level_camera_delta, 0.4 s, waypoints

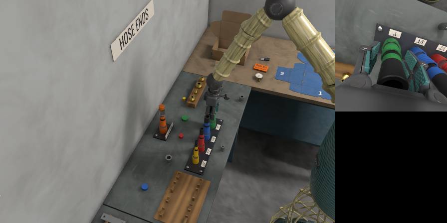R 196 1274 1208, 0 100 -1, -39 -1 -92, 61. Base. Camera 1388, -3 72 69, 100 4 0

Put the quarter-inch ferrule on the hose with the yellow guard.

R502404491 B500500500
